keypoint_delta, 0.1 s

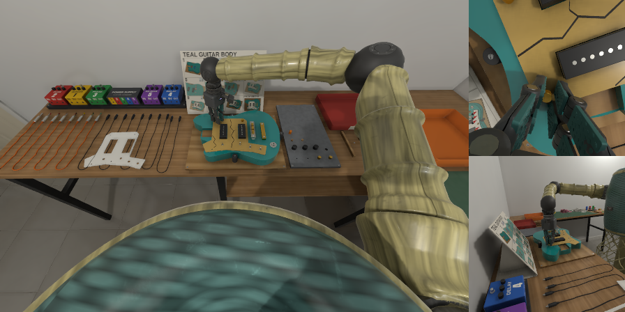R -83 552 610, 0 100 0, -58 0 -81, 15. Base. Head 7 55. Camera 635, 0 82 57, 100 0 0

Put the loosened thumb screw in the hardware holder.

R500498500507500505494500496 B500500500 E500500
